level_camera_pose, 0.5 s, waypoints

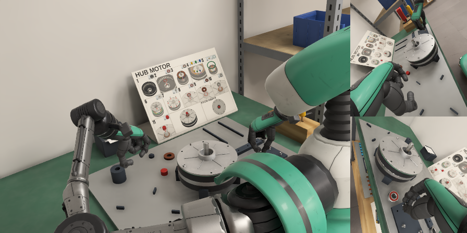R 219 653 966, -2 100 1, -96 -3 27, 1, tips 15 39 124, 24 55 125, 7 54 126, -9 41 63, -21 39 57. L -159 551 802, 0 100 0, -62 0 -79, 16, tips 17 -25 106, 17 -69 108, 6 -44 74, -10 -40 66, -21 -39 60. Base. Camera 742, -4 46 88, 100 9 0
R555663492498600501404497527001t500500500i500500500m500500500r500500500l500500500 L460638451500600500438500421016t500500500i500500500m500500500r500500500l500500500 B500500500

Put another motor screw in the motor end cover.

R534647475498600502427497568000t500503499i500498499m500500499 L460638451501600500438500421016
